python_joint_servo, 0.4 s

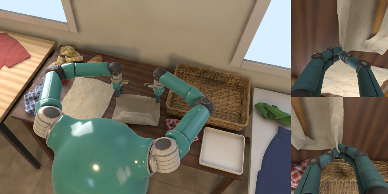R joints 82 41 -72 86 76 -81 52, 522 -102 832, 6 1 -100, 98 17 6, 0, tips 0 -10 145, 12 3 146, -12 4 146. L joints 78 47 -69 98 -106 84 -106, 485 130 837, 6 1 -100, -99 -15 -6, 0, tips 0 9 146, 12 -4 147, -12 -5 147. Torso joints 466. Base. Camera -331 -261 2050, 56 15 -81, 29 -96 2
right.servo_j([1.429, 0.719, -1.254, 1.497, 1.326, -1.414, 0.902])
right.gripper.move(0.000)
right.move_thumb(0.000, -0.010, 0.145)
right.move_index(0.012, 0.003, 0.146)
right.move_middle(-0.012, 0.004, 0.146)
left.servo_j([1.360, 0.827, -1.206, 1.702, -1.853, 1.466, -1.842])
left.gripper.move(0.000)
left.move_thumb(0.000, 0.009, 0.146)
left.move_index(0.012, -0.004, 0.147)
left.move_middle(-0.012, -0.005, 0.147)
torso.move(0.466)
base.move(0.000, 0.000, 0.000)

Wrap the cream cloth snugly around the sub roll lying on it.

right.servo_j([1.435, 0.825, -1.249, 1.740, 1.311, -1.438, 1.047])
right.move_thumb(0.000, -0.004, 0.143)
right.move_index(0.012, 0.000, 0.145)
right.move_middle(-0.012, 0.000, 0.145)
left.servo_j([1.367, 0.886, -1.191, 1.911, -1.869, 1.511, -1.692])
left.move_thumb(0.000, 0.001, 0.143)
left.move_index(0.012, 0.002, 0.145)
left.move_middle(-0.012, 0.002, 0.144)
